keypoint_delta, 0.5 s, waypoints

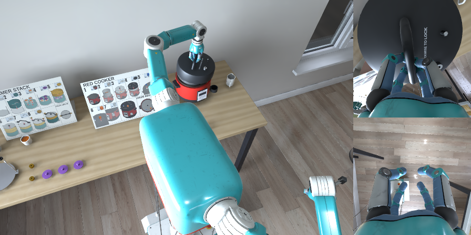R 560 1026 366, 40 90 16, -32 31 -90, 36, tips 0 -25 123, 24 0 123, 0 25 123, -25 0 123. L 110 1053 1208, -1 100 0, 92 1 40, 0, tips 0 3 122, 9 0 118, 0 -6 119, -6 0 123. Base. Camera 1356, -1 80 59, 100 1 0

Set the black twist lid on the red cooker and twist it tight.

R500500499501499504498501496t500500500i500500500m500501500r500500500 L501515502502500499501500500t500478481i480500484m500523481r533500470 B500500500
